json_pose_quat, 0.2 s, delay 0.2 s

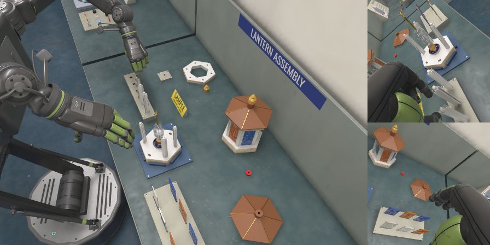R 399 -284 1202, 0 0 -100, 100 0 0, 96, tips 15 -12 123, 21 106 124, 4 106 125, -13 107 122, -28 104 102. L 435 214 945, 2 -5 -100, -35 94 -5, 14, tips 15 -26 124, 15 -68 125, 7 -44 74, -10 -40 66, -22 -39 60. Base. Camera 547 -664 1731, 6 60 -80, 100 -10 0
{"right": {"position": [0.399, -0.284, 1.202], "rotation": [0.001, -0.707, -0.707, 0.000], "gripper": 0.096, "thumb": [0.015, -0.012, 0.123], "index": [0.021, 0.106, 0.124], "middle": [0.004, 0.106, 0.125], "ring": [-0.013, 0.107, 0.122], "little": [-0.028, 0.104, 0.102]}, "left": {"position": [0.435, 0.214, 0.945], "rotation": [0.003, -0.176, 0.984, -0.027], "gripper": 0.014, "thumb": [0.015, -0.026, 0.124], "index": [0.015, -0.068, 0.125], "middle": [0.007, -0.044, 0.074], "ring": [-0.010, -0.040, 0.066], "little": [-0.022, -0.039, 0.060]}, "base": [0.000, 0.000, 0.000]}

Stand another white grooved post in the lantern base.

{"right": {"position": [0.399, -0.284, 1.201]}, "left": {"position": [0.435, 0.217, 0.935], "rotation": [0.004, -0.160, 0.987, -0.023], "index": [0.015, -0.067, 0.125], "little": [-0.021, -0.039, 0.060]}}
